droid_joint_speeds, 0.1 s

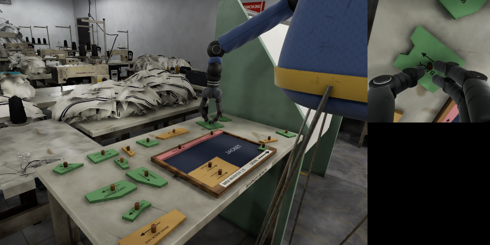R joints 85 59 -119 96 -57 -6 -74, 679 -500 41, 0 0 -100, -94 -34 0, 14, tips 0 -19 176, 15 18 178, -15 18 178. Torso joints 900. Base. Camera 47 505 427, 59 -73 -33, -76 -64 5

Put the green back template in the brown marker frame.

[-0.03, -0.01, 0.00, -0.02, 0.03, -0.01, -0.01, 0.93, 0.000, 0.000, 0.000, 0.000, -0.013, -0.004, 0.000, -0.010, -0.001, 0.000, 0.000, 0.000, 0.00]
